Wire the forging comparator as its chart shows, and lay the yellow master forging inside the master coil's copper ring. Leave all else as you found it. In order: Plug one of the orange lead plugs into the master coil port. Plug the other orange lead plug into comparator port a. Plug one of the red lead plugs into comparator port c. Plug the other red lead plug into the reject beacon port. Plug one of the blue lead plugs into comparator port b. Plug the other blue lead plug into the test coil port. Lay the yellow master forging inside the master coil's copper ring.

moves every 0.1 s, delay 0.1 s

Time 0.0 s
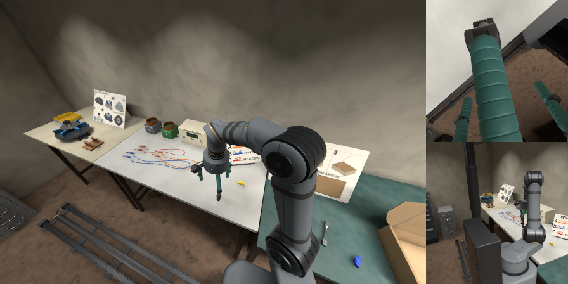C540 R506640344499600500593501463128e542547301

hold
R500498500
R500491500e500491500
R500483500e500482500
R500476500e500478500
R500474500e501479499
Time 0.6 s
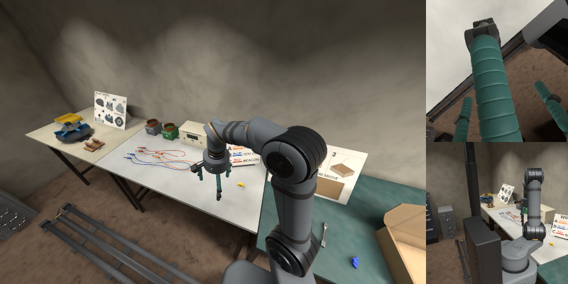C540 R506639344499600500593501463128e542549300

R500476500e500479499
R500480500e500479500
R500480500e500479501
R500480500e500479501
R500485500e499480501
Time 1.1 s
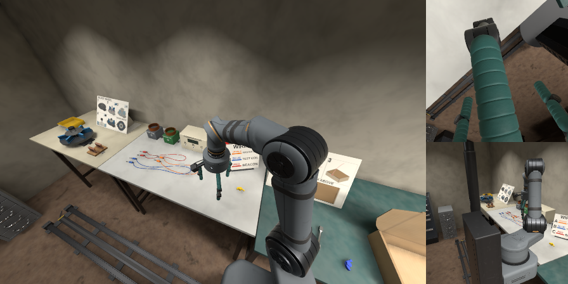C540 R506638344499600500593501464128e542548300

R500493500e499488501
hold
hold
hold
hold
hold
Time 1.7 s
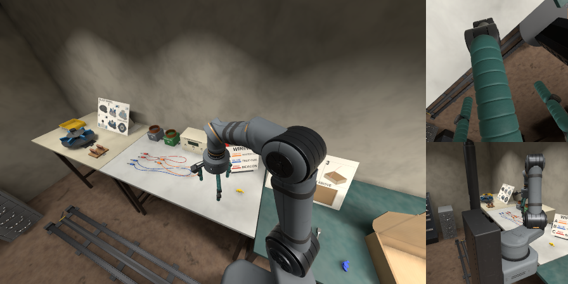C540 R506639344499600500593501463128e542547301

B500504500
B500510500
B500519500
B500527500
B500535500
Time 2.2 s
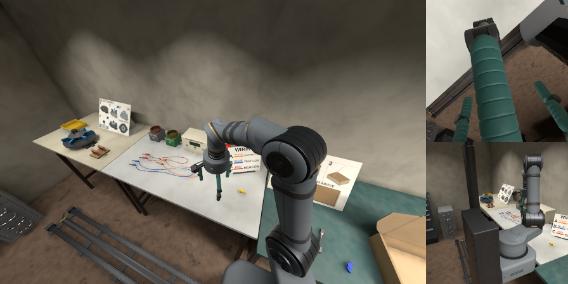C540 R505639344499600501593501463128e541548301

B501542500
B501548500
B500553500
B500559500
B500563499
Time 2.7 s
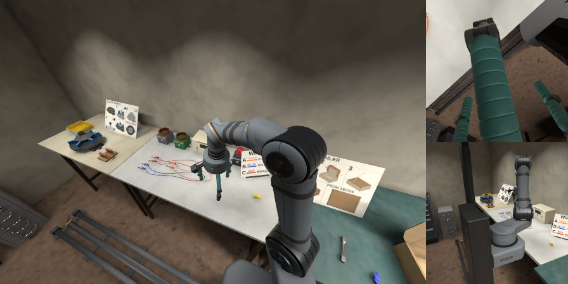C540 R506639344499600500593501463128e545547299

B501567499
B501569500
B500571500
B500572500
B500571500
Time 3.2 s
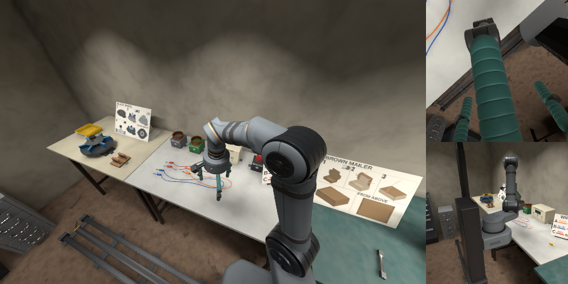C540 R506639344499600500593501463128e546547299

B501570500
B501568499
B500565499
B500561500
B500556500
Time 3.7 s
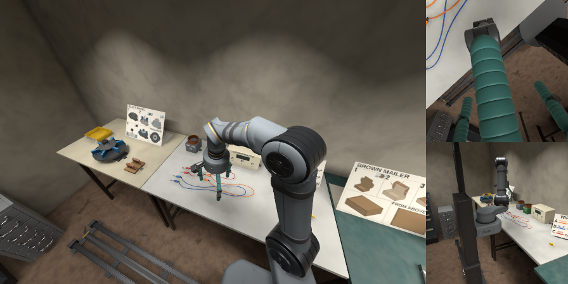C540 R506639344499600500593501463128e545547299

B500551500
B500545500
B500538500
B501531500
B501523500
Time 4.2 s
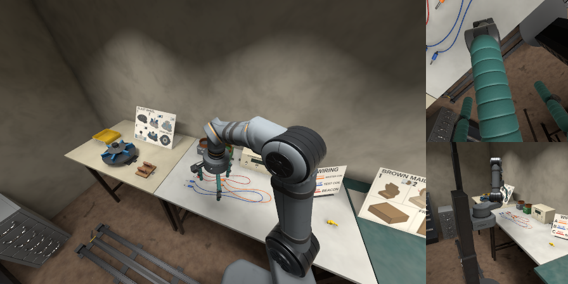C540 R506639344500600500593501463128e544547300

B500514500
B499506500
hold
hold
hold
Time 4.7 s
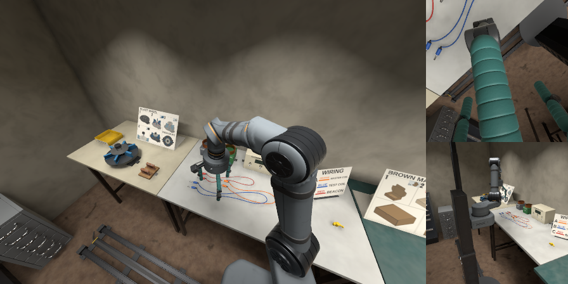C540 R506639344499600500593501463128e542548301

hold
hold
hold
hold
hold
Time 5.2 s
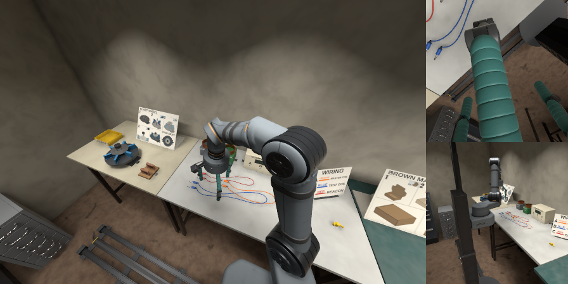C540 R506639344499600500593501463128e542547301

R500502515506505503460
R501505529511510505460
R502506534513511507460
R501506535513511508460
R500505533513510509460
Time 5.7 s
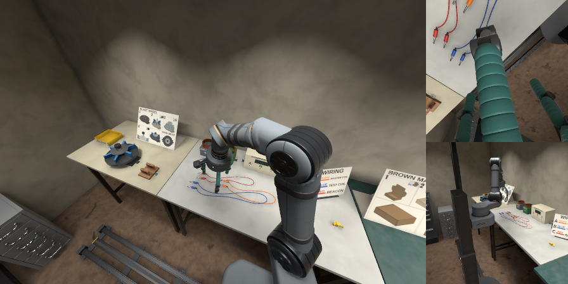C540 R506642356493598516587514453110e544547300

R500506530512508509460
R501507527512507509460
R503508526511506509460
R504509523510504509460
R507511521509503508460
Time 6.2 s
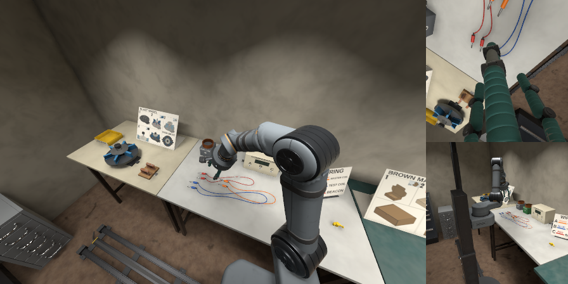C540 R507645371481591537576537447065e548547301

R509513519509502506500
R511514518509501505500
R514516516509500504500
R517517515508499503500
R519519514508497502500
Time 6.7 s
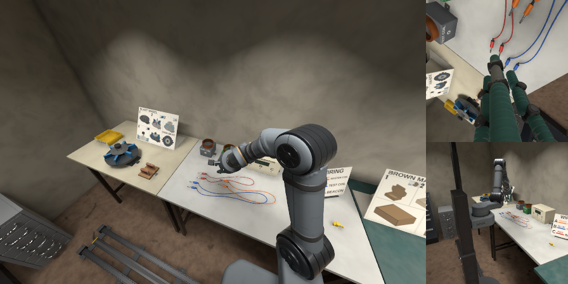C540 R512653381473582551570553453030e551550306

R521522513508496502500
R521524512507495502500
R520526511507493502500
R518528509506491504500
R517529507504490506500
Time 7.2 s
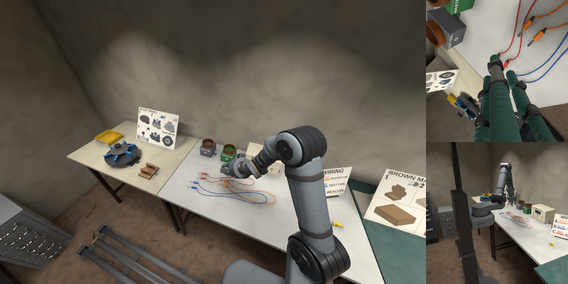C540 R523665388465573559572561467030e557558318

R514528502502489509500
R511525498500489511500
R509522493498489512500
R509520489496490513500
R510518484494490513500
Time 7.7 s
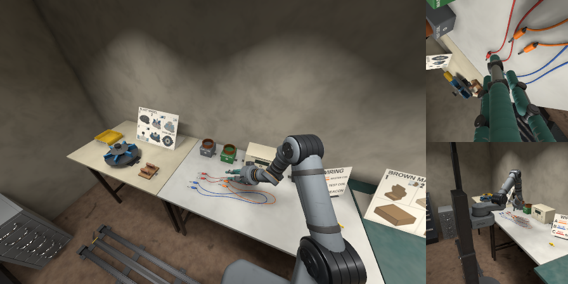C540 R529679388442564550565573481030e572574332

R512516481492491512500
R515515478491491510500
R515514478491492508500
R511509485494495505500
hold
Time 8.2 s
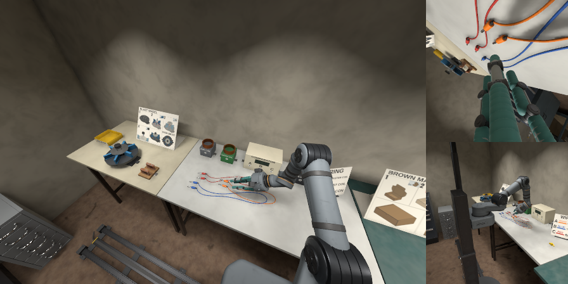C540 R535687378425558533554581480030e589587338

hold
hold
hold
R493510507500499500500
R485519513500498500500
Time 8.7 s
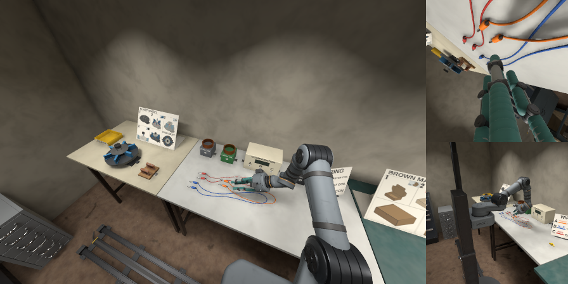C540 R536688377424557530553582479030e591589338

R481523516500498500500
R483522516500498500500
R486521513
R488519511500499499500
R490516508
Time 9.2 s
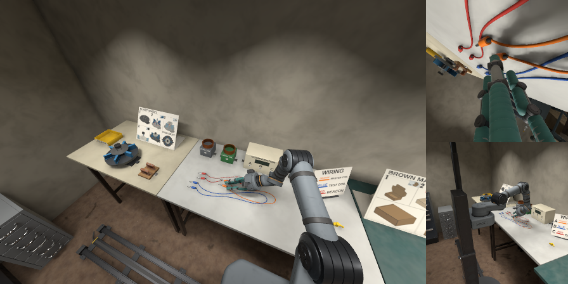C540 R527700385422557526554582481030e584601344

R494513504
R498508501
hold
hold
R500502500500500500471
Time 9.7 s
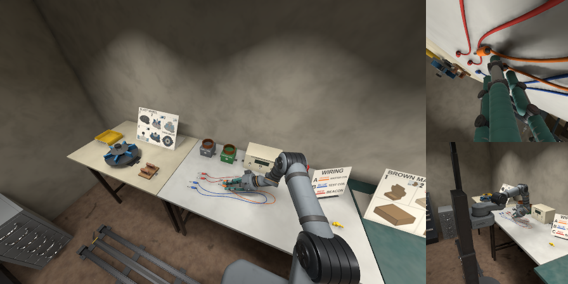C540 R525703387422557526554582482029e582606347

R501501500
R501502500
hold
R500501500
hold
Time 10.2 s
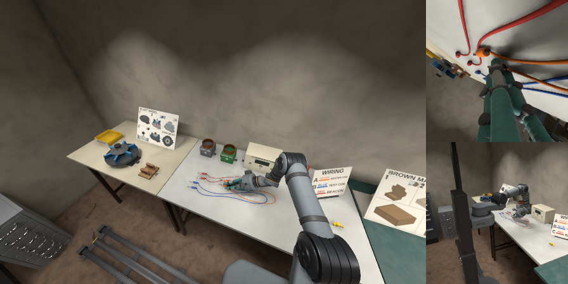C540 R525704386422557526554582482017e582606346

hold
hold
R500482501500506500500
R500465503500511500500
R499464507500515499500
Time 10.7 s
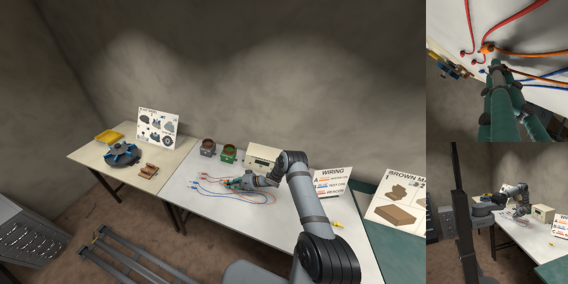C540 R526699386424557531553582479016e582604345

R497476512500517500500
R497487516500518501500e483485493
R497493518500518500500e479490495
R498495518500519500500e476493497
R496497517500519500500e473495496
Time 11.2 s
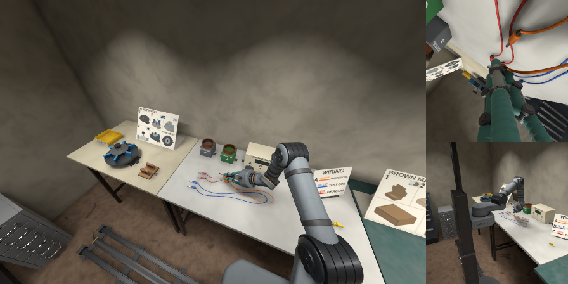C540 R524688394438557553543582463016e573589341

R497499518500519499500e470498499
R498500517500520499500e467499498
R497500517501520499500e464499498
R496499515501519499500
R495499514500519500500
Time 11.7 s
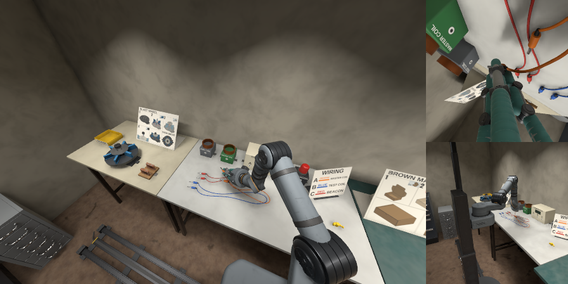C540 R523688403460558571528582450016e558588340

R495499514500520500500
R495499514501520499500
R494499513501520499500
R494499511501520499500
R495499511500520500500
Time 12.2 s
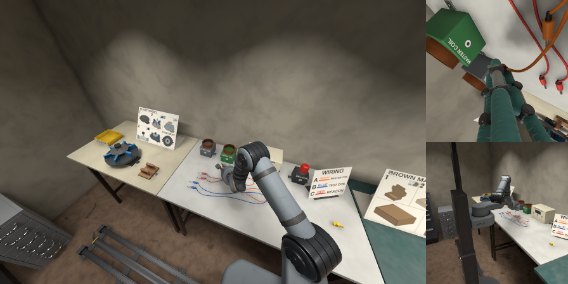C540 R521688410488558581508582443016e539588338

R495499511501519500500
R495501511501519499500
R496504513500520499500
R498508514500519500500
R502514517501517500500
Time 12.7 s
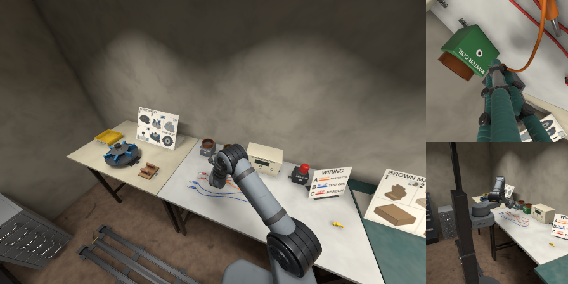C540 R519689416517558580488582443016e521591338

R506518519501514500500
R504513513501508500500
R501505505
R500500501500500500500
hold
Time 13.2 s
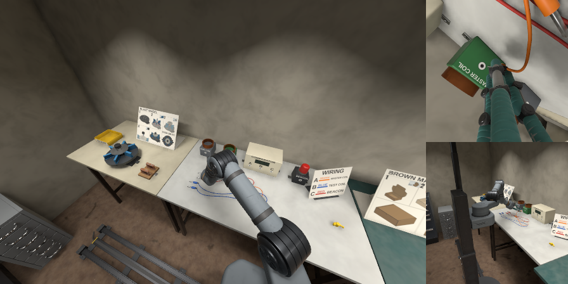C540 R520695421530557576479582447016e514601341

R500500501
hold
hold
R503499505
R506499511
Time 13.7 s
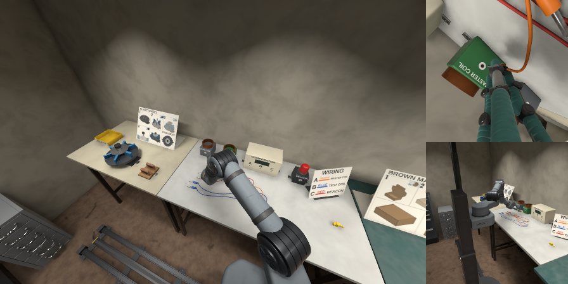C540 R520694422530558576479582446016e514600341

R507499512
R505499510501500500500
R504499508
R503499507
R501500505
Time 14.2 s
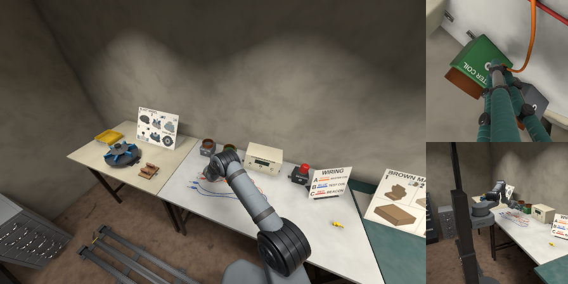C540 R524694427530557576479582447016e517602343

R500500502
hold
hold
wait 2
R502500505
R504500509
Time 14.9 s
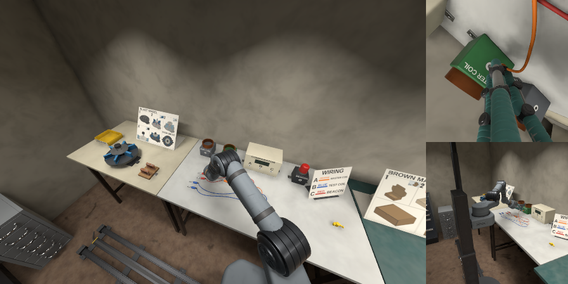C540 R524694428530557576479582447016e517602344

R504500511498500497500
R504500513497500492500
R502501511496500488500
R502500510496500486500
R504500511500499494500
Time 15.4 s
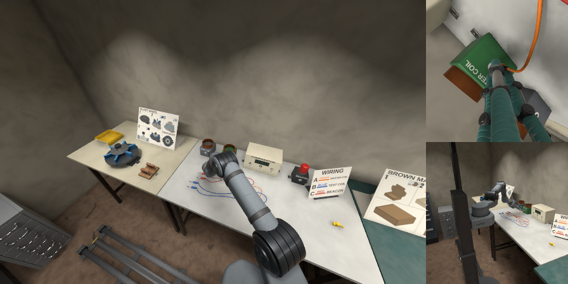C540 R525694432537558573487581442016e515606346

R506500513504499505500
R508499515507499512500
R509499516507500513500
R507500513505500508500
R504500508502501503500
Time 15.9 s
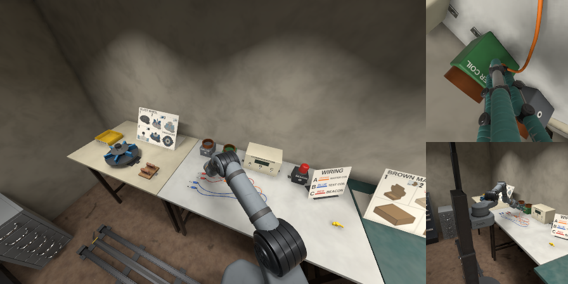C540 R526694434531558575481581445016e519605346

hold
hold
R503500507502500500500
hold
R503500506
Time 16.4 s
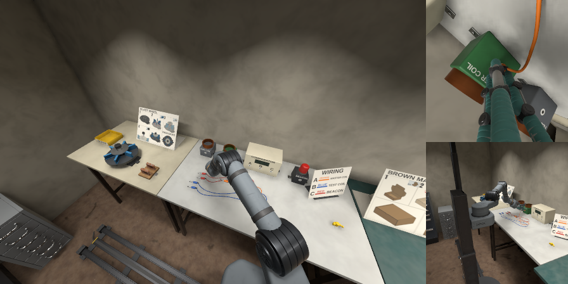C540 R526694434530558575479581446016e520605347

R501500502
R500500499
R500499498
hold
hold
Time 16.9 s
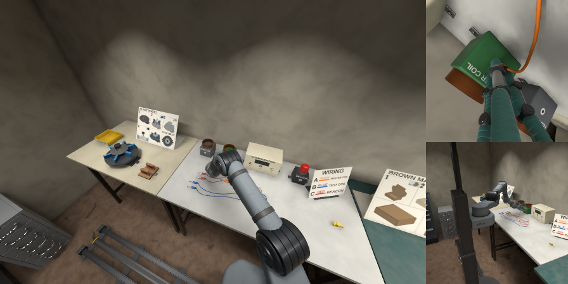C540 R526694433530557576479582447016e520604345

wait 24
R499500498500500500510
hold
hold
R500500500
R499497497
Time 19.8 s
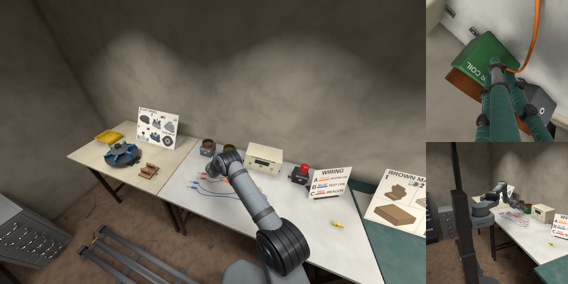C540 R526694433530557577479582447027e519604346

R496487488500498500500
R492478480500495500500
R493475477500490500500
R497480478500485500500
R503489483499482500500
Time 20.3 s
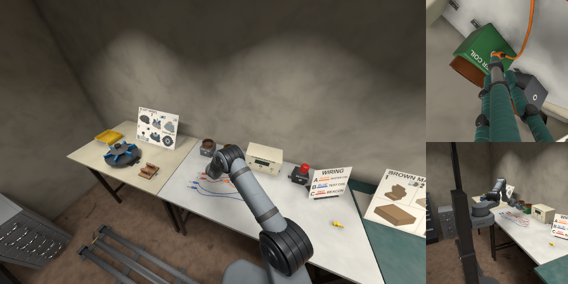C540 R523686426523557579484582446026e521594342

R506496488499481500500
R506499490499481500500
R506500490500481501500
R507501490500481501500
R508502490499481501500
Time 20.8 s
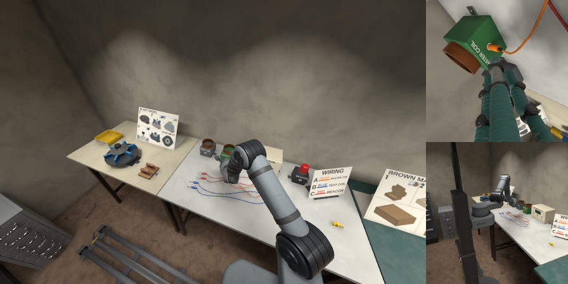C540 R525683418497557582503582443026e538586339

R508502490499481501500
R507502489499480500500
R507502488499480500500
R507501488500480501500
R507501487500480501500
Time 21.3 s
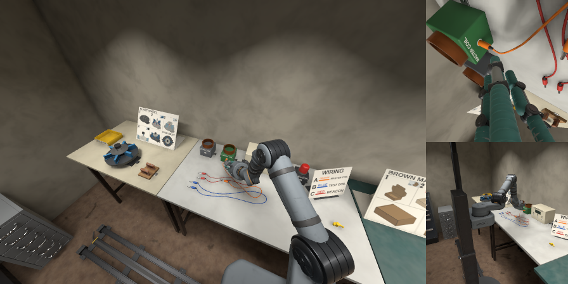C540 R529684413469557576522582447026e557585339

R507502486499480501500
R507501486499481501500
R508501485500481501500
R507502485500480500500
R508504485500480500500
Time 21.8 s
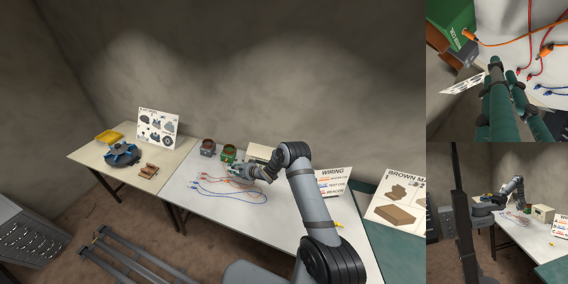C540 R532684406445557561538582458026e575587339

R508505485500481501500
R509506484499481501500
R509509484500481500500
R509513484500481500500
R510518484500481500500
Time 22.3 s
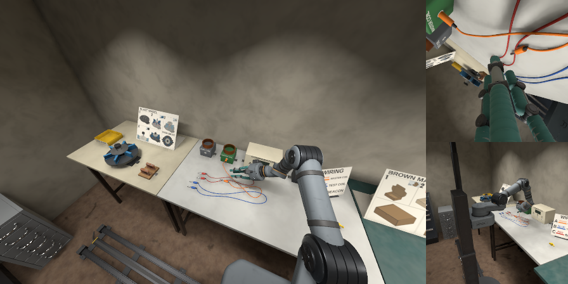C540 R537687398427557538551582474026e588594341

R510519485500483500500
R506512491
R502503497500498500500
hold
hold
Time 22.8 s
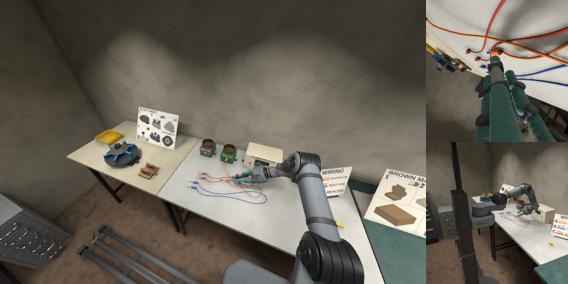C540 R540694392420557521555582486026e593604343

R488507504500502499503
R477514507500504500500
R472518507500504500500
R477517506500504500500
R485515505500503500500
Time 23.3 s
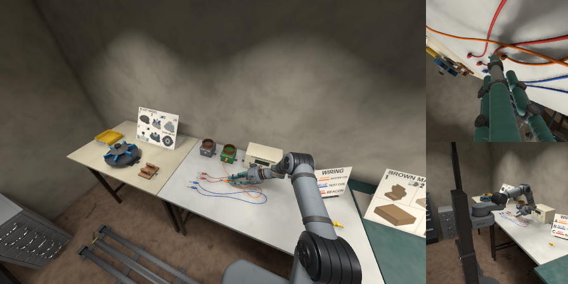C540 R533699394421557524555582483029e588607345

R492513503
R497507501
hold
hold
hold
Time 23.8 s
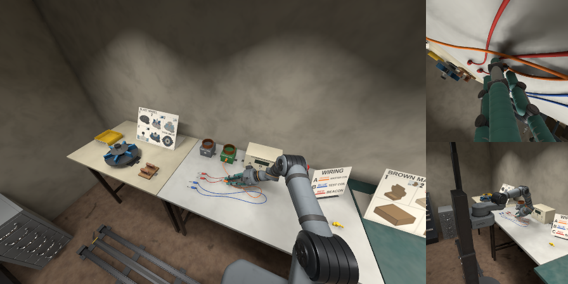C540 R528703396422557527554582483028e584610347

R498503498499500500470
R499503498
hold
R500503498
R500504500
